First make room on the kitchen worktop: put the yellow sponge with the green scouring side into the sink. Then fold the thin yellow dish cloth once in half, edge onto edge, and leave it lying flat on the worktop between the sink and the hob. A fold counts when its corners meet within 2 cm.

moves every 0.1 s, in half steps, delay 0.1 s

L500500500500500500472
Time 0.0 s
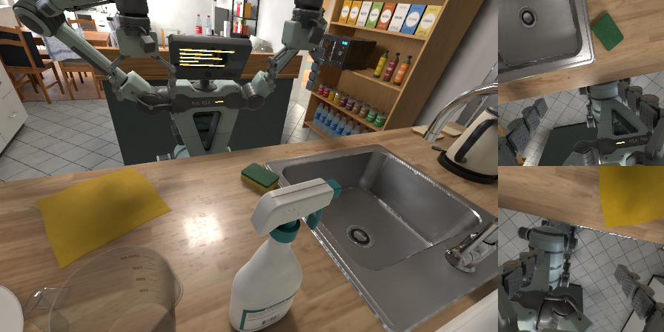C536 R435558400500600500408500461116e360519432 L531545408499600500408499461116e555511485

L495508491500496500500
L490520476500490500500e506510474
L479536457500482500500e501512456
L473548442500474500500e484508449
L469554433500472500500e471504445
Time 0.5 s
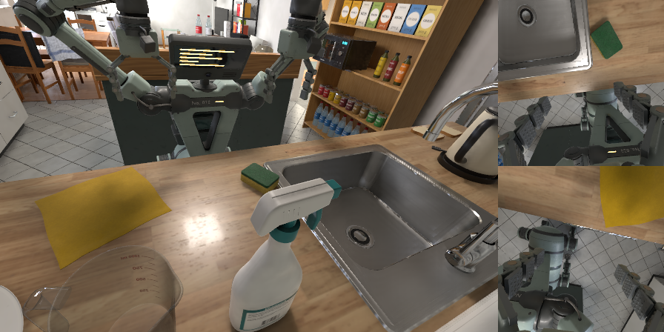C536 R435558400500600500408500461116e360519432 L528551401500600500412500452101e556512480

L466558428500470500500e466504441
L465560426500468500500
L466560428497468499500
L470564435497470499500e480524441
L475570445498474501500e491530446
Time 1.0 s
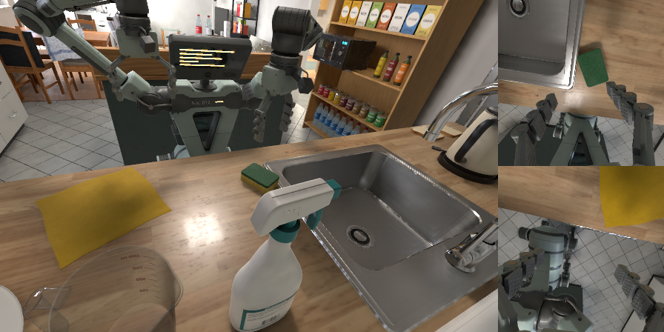C536 R435558400500600500408500461116e360519432 L519567382500600501430501429088e546515463

L482566462498484501500e498526462
L490556481e504516482
L497536495
hold
hold
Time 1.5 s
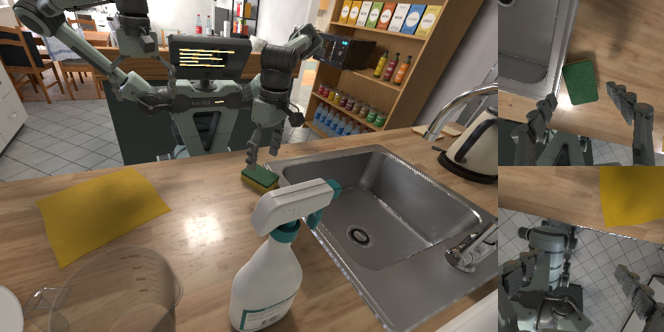C536 R435558400500600500408500461116e360519432 L516582375500600500437500422088e545520454

L500498500
hold
L500510500
L499528498
L499544498
L498554501500500500460
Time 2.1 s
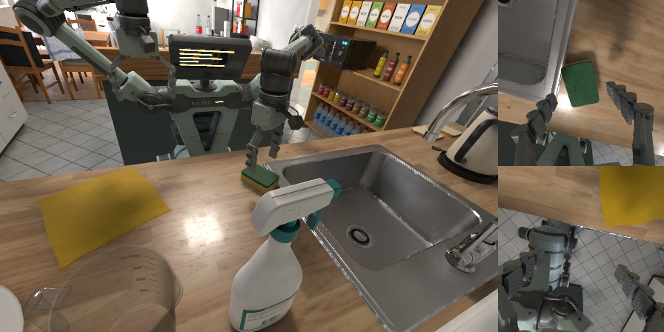C536 R435558400500600500408500461116e360519432 L515584374500600500437500422088e546521454

L498550501
L500540500500502500500
L500526500
hold
hold
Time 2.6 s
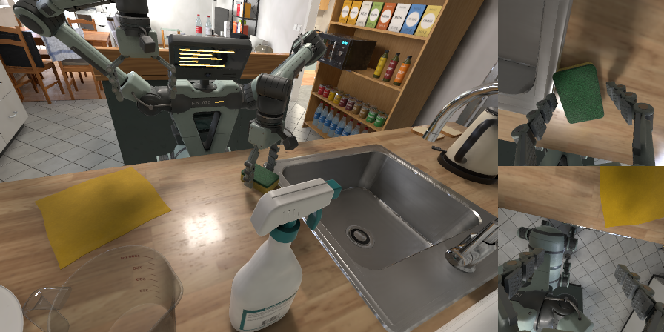C536 R435558400500600500408500461116e360519432 L515596374500600500437500423085e549524452

hold
L500500500
hold
hold
L500502500500500500497
hold
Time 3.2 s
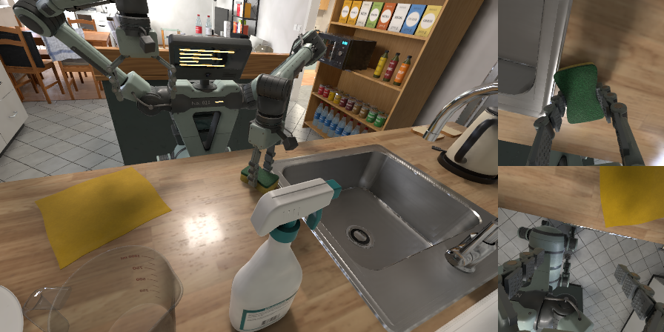C536 R435558400500600500408500461116e360519432 L515596375500600500437500423050e549524452

hold
hold
R499504489499498498474 L502480499
R499510480496496497500 L509456500499500498500
R497516470494494497500 L533442498496500497500
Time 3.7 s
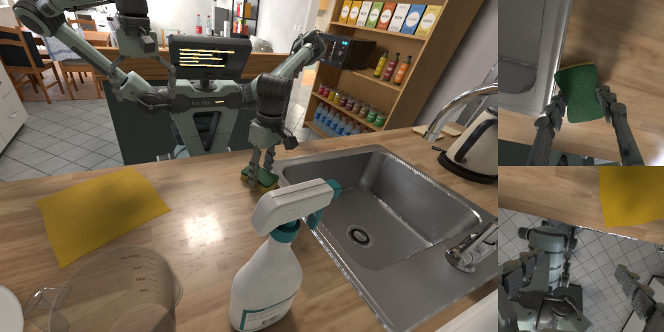C536 R435558399500600500408500461116e359520432 L515594375500600500437500423049e549524452

R498518462493490495500 L562442497495500496500
R500522453490488494500 L588464494
R497526447490488494500 L600488492498500496500e548524513
R498528445490488494500 L607500493497500495500
R499528444489488492500 L606502495497500495500
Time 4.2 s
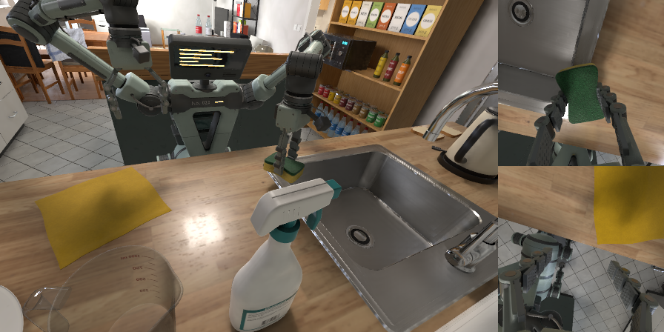C536 R434564388506600493412502452091e357525427 L534583373503600497437499423049e556525457

R498528445489488492500 L606502495497500495500
R497526443487488493500 L604506494
R497526443487486493500 L596528494498500496500e541538505
R498528445489486492500 L582552492495500496500
R497528443489488492500 L554578494
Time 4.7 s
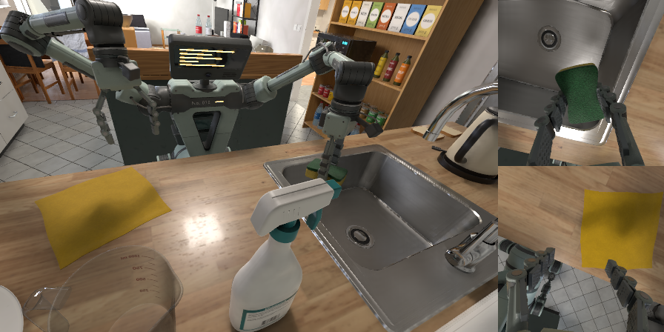C536 R434572372514598484419502442090e353532422 L562586372506600495437500423049e567533460

R497528443489488492500 L525596496
R498528445489488492500 L510604497e530552493
R499528446487488493500 L504606498
R497532452488488495500 L503606496
R497536461490490494500 L501602497
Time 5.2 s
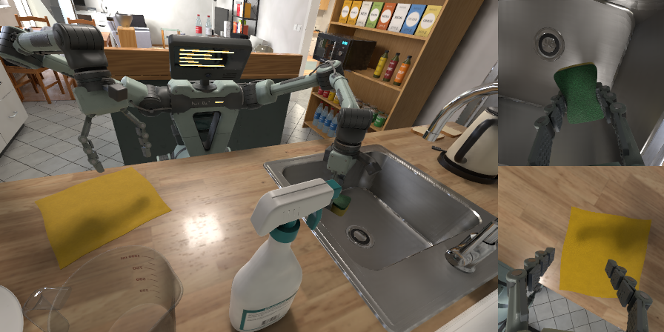C536 R433580356523594477427501432090e350540417 L571612371508599493437500423049e576546459

R499536473495494496500 L502590499
R500534487 L502574499500500500500e505524488
R499526494 L502556499
R499518498 L499540498500500500526e506522494
R500510500 L500520500e506518499
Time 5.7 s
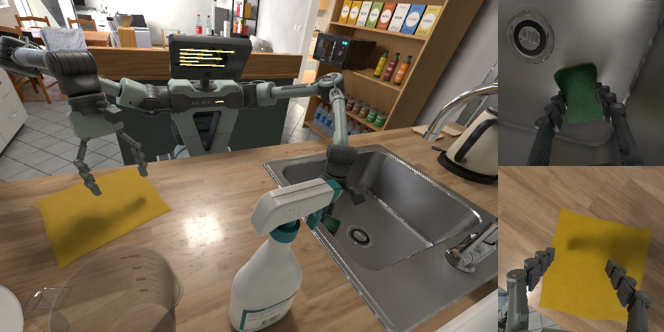C536 R433589350527593474430500428090e348544415 L571635370508599494437500423049e578554456

hold
hold
L500500500
hold
hold
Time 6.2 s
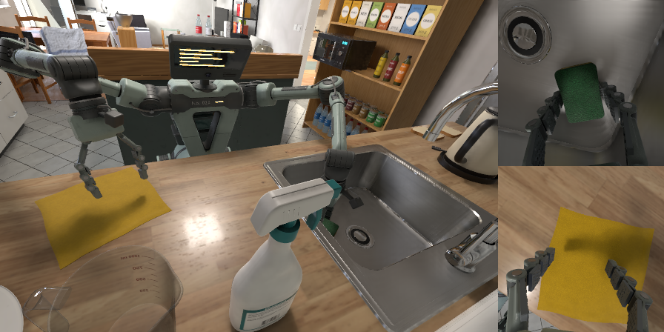C536 R433590350527593474430500428090e348545415 L571637370508599494437500423072e579556456

hold
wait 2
R498518501 L498478501
R498534501498500501500 L495452503
R498538501 L494424506
R500530500 L494408506
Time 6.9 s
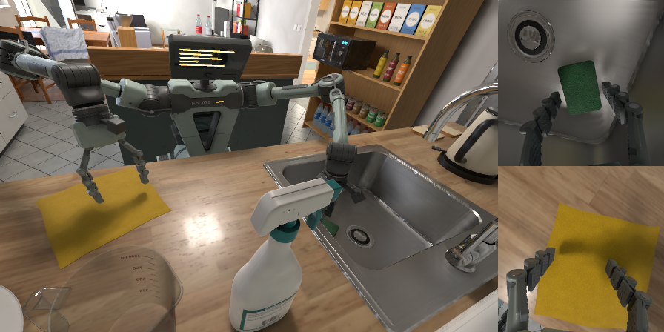C536 R433595350526593474430499428090e347546415 L570630371508599493437500423075e579554457

R504522500499502498500 L492398506
R510516502500504500500 L490396507e484456513
R522508502500508500500 L490396507e481454510
R533502503500512500500 L492396506e479460507
R548502504500518500500 L483400507e477462503
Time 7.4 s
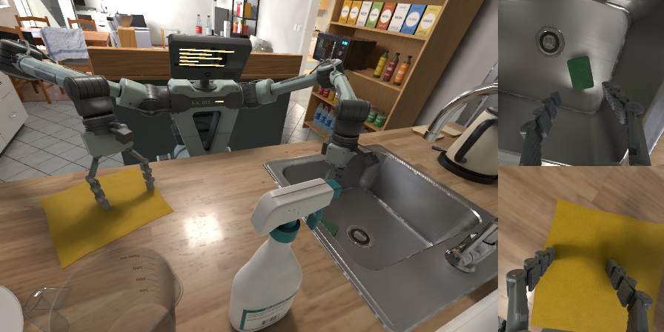C536 R436599350525593472427500432090e348546413 L568602373508599493437500423075e576543461

R560502506500524500500 L465406507500502500460
R565502506500526500500 L438426508496506497460
R565502506499524498500 L416454509494510494460
R562502505499522498500 L402478507494514494500
R556502507500522500500e560468484 L396494506494514497460e475474500
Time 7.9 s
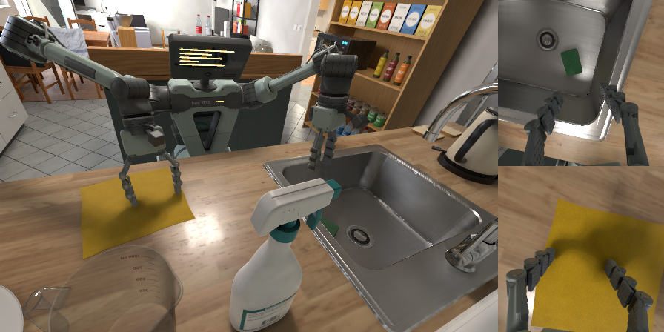C536 R452599352519593467414499450090e364532409 L552582375510599489432499426062e570534462

R546502505500516500500e543490479 L396502506494512497466
R533498503e523504479 L396500506493512495500
R513488500501502497500e506506490 L395500506494514497500
R499474498499500498490e493500504 L395500506494514497500
R489458501499500498460 L396500508494512497500
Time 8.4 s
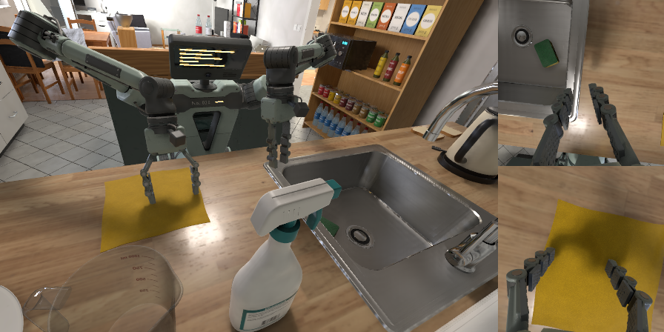C536 R461598353515593466409500459090e374528405 L523582377513597482423498436026e561527460

R480450504500500500460 L393500507494514497500
R456460510500500500460 L395500506494514497500
R431476514 L395500506493512495500e441478479
R415488518500500500460 L393500507493512495500e435478480
R411492520498500501460 L396500508494514497500e433482481
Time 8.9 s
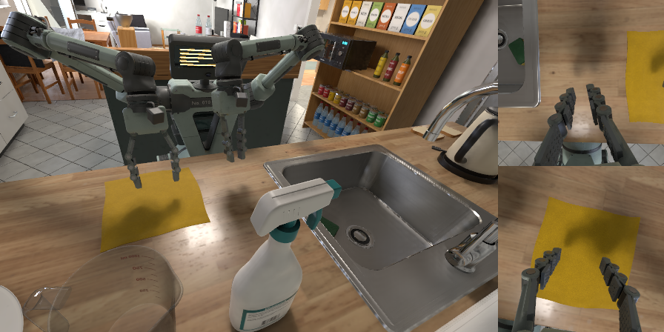C536 R449588355516592465409500458065e364530411 L494582379516595473416499445022e547521454

R411494520498500501465 L396500506494514497500
R410494519 L396502506493514495500
R412494518 L401510505493512495500
R423500516 L412518506494512497500
R448512512 L444532505e459500488
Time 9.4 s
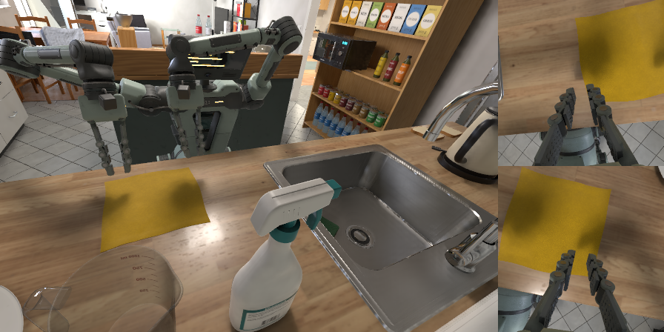C536 R425586361517592464409500458023e343547420 L466583380517592466410500456022e528517448

R470522507 L476538502e482502492
R488516502 L496526500
R496508500500500500500 L500510500
R500500500
hold
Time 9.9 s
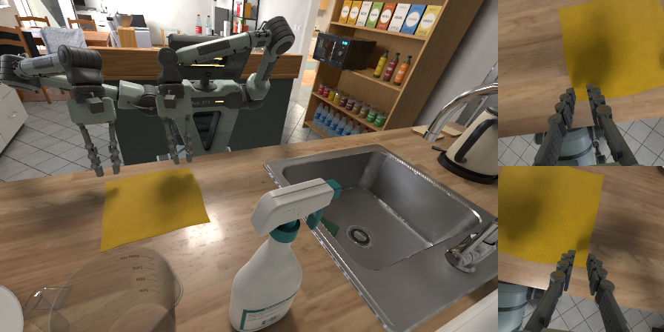C536 R419589362517592464409500458023e337557423 L460589381517592464409500458022e521518446

hold
hold
R496516502 L499514503
R495532503501500502500 L501530506
R495532503 L501532506
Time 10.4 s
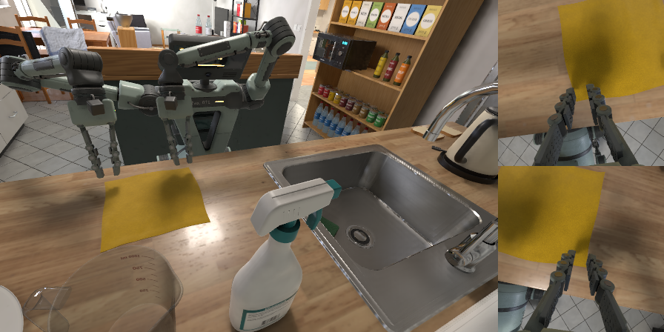C536 R419591362516592464409500458023e337558422 L460591381516592464409500458022e522518446

R497526504 L500524504
R498522501 L499522503
R500520500 L500520500
R500512500 L502512499
R500508500500500500494 L500510500500500500494
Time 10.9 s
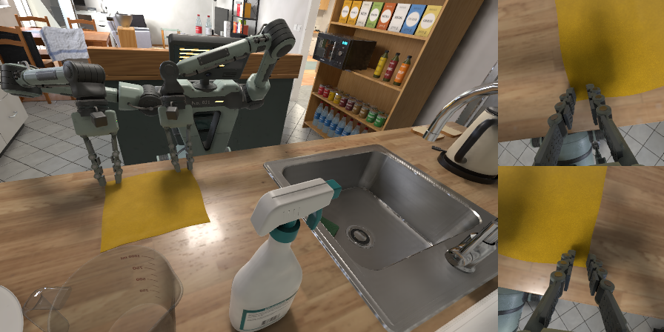C536 R418597363516592464409499458022e335563422 L460597382516592464409500458022e522519444

R500508500 L499510498
R503508501503500501490 L496508497502500499490
R505508502 L496508497
R505508502503498501490 L496508497502500499492
R504508503500498500490 L496508497
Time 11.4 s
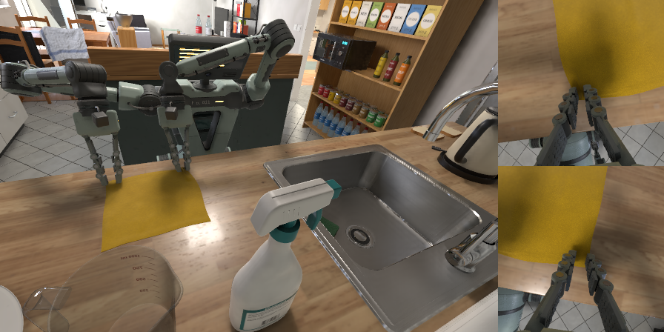C536 R419597363516592464409500458015e336562422 L459597382516592464409499458011e521520444

R503506501500500500494 L496508497502500499497
R505506502 L496506497
L498506496502500499505
R503506501
L499506498500500500495
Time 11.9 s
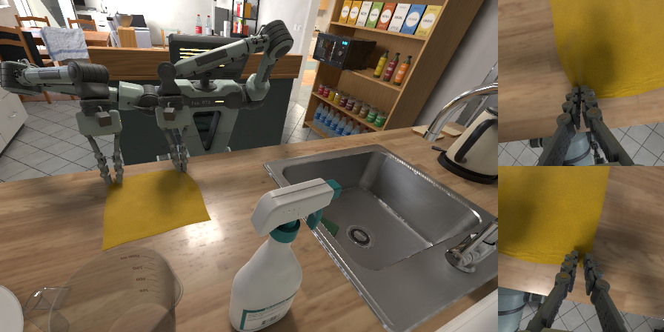C536 R420597363516592464409499458011e336562422 L458597381516592464409499458003e520520443

R503506501 L497506499
R503506501501500502495 L496506497
hold
L499506498502500499500
R500504500
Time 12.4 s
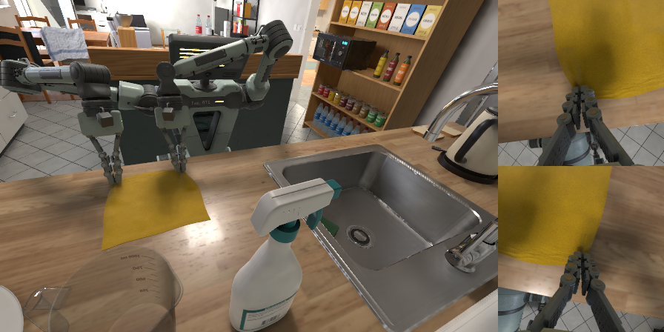C536 R421598364516592464409499458002e336561422 L458597381516592464409499458002e520520443

hold
L500506500
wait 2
R502486499502500499500e503498496 L500486500
R501464497 L501464497
R500440496 L503440496e500484518
R503422496 L504424498e498480522
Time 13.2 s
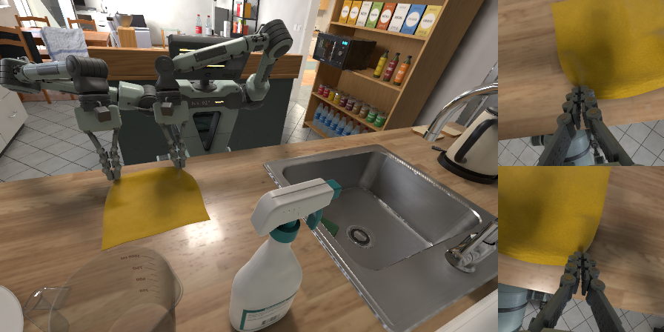C536 R421592363516592465409500458002e337559422 L458592380516592465409500458002e520520444

R504414498 L505414497
R504412498 L506412499
R504410498 L506410499
R504410498 L504410500
R505410497 L506410499e483484518
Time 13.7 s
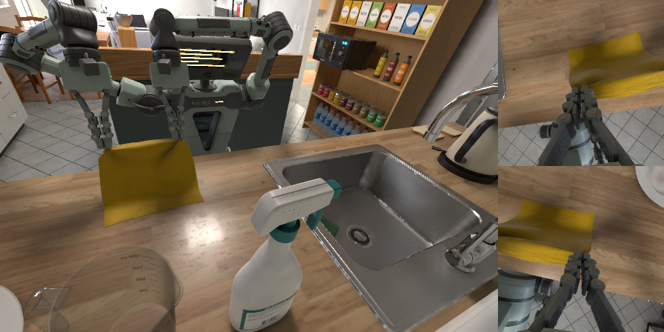C536 R422568363516592465409500458002e343545424 L459568380516592465409499458002e520515449

R507414496 L507414496e477484517
R510428485 L510430485
R516454471 L516454471
R523500454 L523500454
R526542443 L526542443
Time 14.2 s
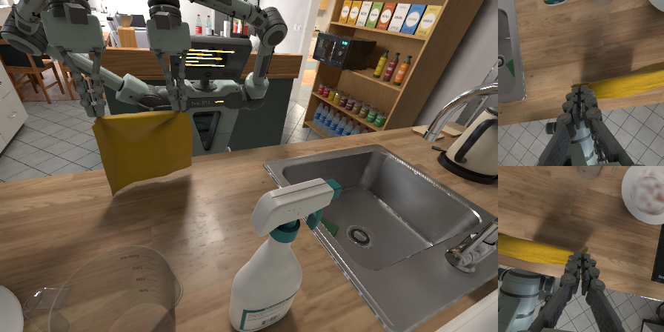C536 R425550358516592465409500458002e352531424 L462550376516592465409499458002e516513451

R526560438 L526560438
R525560441499500498500 L527560440
R526560443 L526558443
R527562440 L525558441
R527562440e524512460 L527560440e500530470
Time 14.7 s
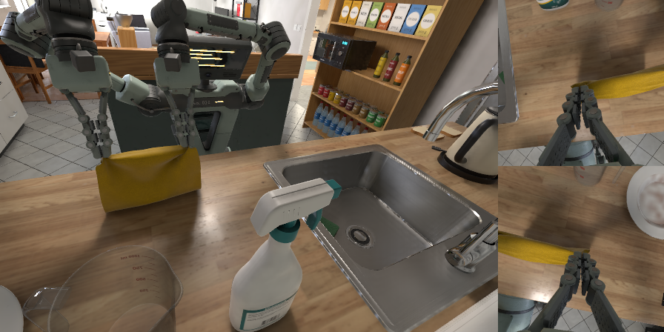C536 R433565342516592465409500458002e358531416 L470565360516592465409500458002e518521442

R525560441 L526558443
R526560443 L526558443
R524560451 L523558449
R506556486 L506554486
R486546525 L487544527
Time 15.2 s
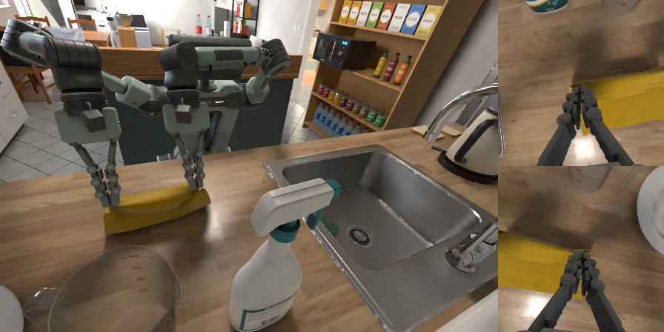C536 R439582328516592466409500458002e366533406 L477582345516592465409500458002e519531434

R475526554 L475522554
R473510560 L475506559
R478504548 L479502550
R484502534 L485500535502500499500e499482514
R492500515 L493500517
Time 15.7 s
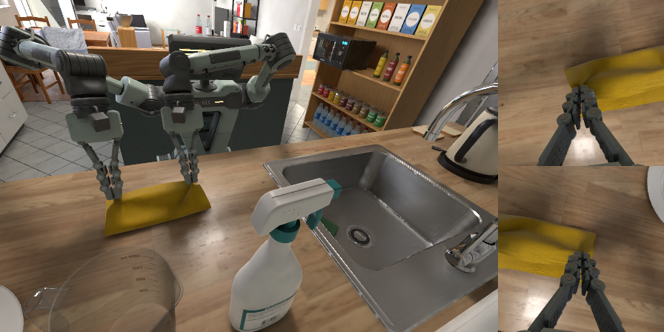C536 R434586340517592464409500458002e355538412 L471586358516592464409500458002e523527437

R497500504
hold
hold
L500500500
R499502503 L498502501
R491514514 L491514514
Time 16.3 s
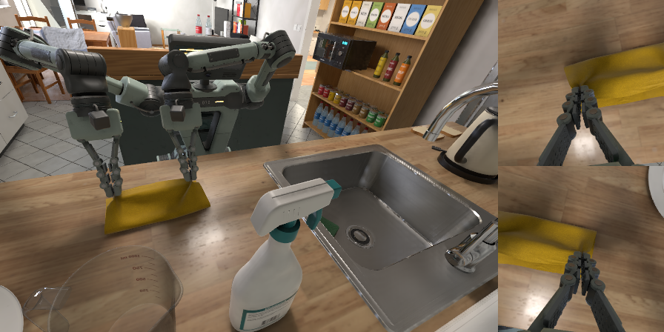C536 R433586342517592465409501458002e354538413 L470586359517592464409500458002e522526438

R483526527 L485528526
R481534528 L484532529
R485534524 L488534524501498502500
R492532515501500502500 L492532515
R496528509501500502510e488518499 L494528510503500501510
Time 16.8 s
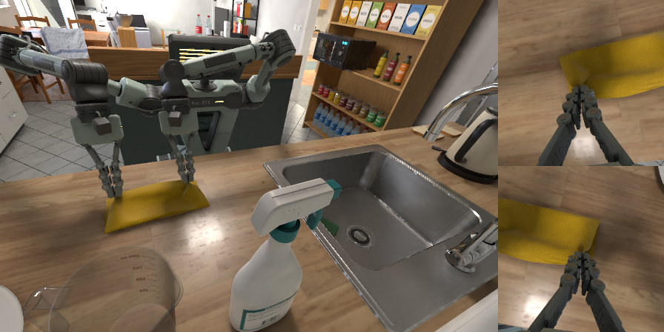C536 R429593347517592465409501458002e348544415 L467593365517592464409500458002e523525439

R497516504500500500507 L497518506502500499507
R498506501 L498506501500500500500
hold
R500500500
hold
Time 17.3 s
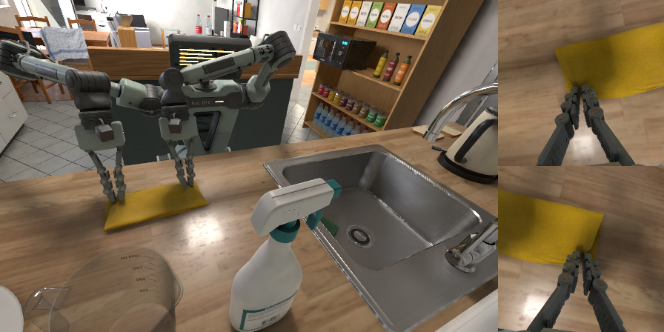C536 R429597349517592464409500458008e346547415 L466597366516592465410500457008e523526438

R500500500500500500508 L502500499500500500508
R496500497 L505500502
R494500497500500500516 L506500503500500500516
R494500497 L506500503
R494500497 L506502503
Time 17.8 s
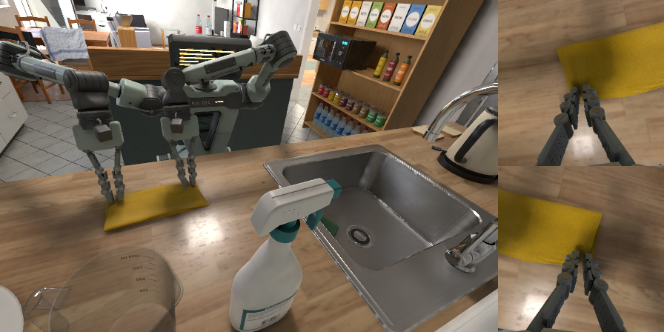C536 R428597348517592464409500458012e346547416 L467597366516592465410500457011e524526438

R491502496 L508502502
R493502495 L508502502
R496502497
hold
hold
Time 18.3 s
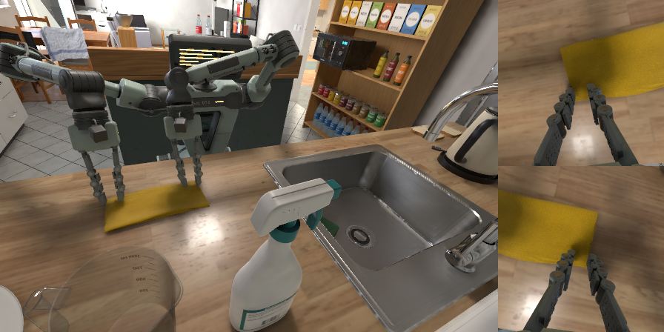C536 R426597347517592464409500458024e345548416 L468597367516592465410499457024e525526439

R499482498 L500484500
R498462501501500502536 L501462502500500500536e496486514
R494438506 L502438508e498478522
R486424512 L503424519e503474526
R474420519 L506420533e508470532
R463424524 L507422544e514468538
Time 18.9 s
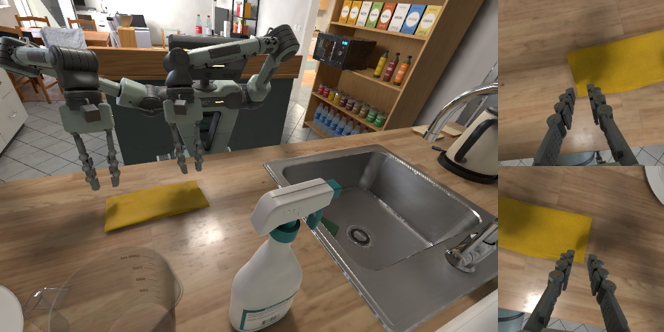C536 R425585349516592465409500458030e346545418 L469585369516592465409499457025e525521443

R459428529 L509428550e515470540
R461434528 L509434547e511474537
R468446521 L506448537
R477462517 L505462527
R488482507 L503482514
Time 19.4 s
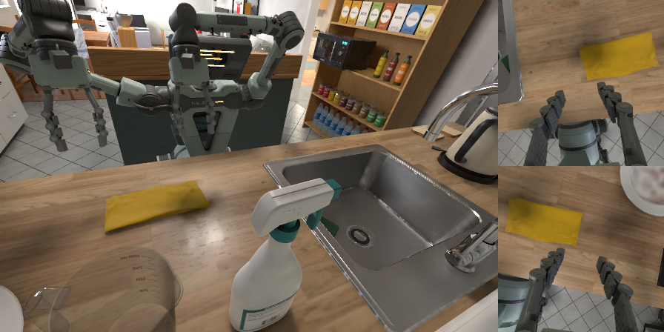C536 R415566356517592465409500458060e342545424 L471566381516592464409499458060e529514454

R496496502
L499500498
L499500498
hold
hold
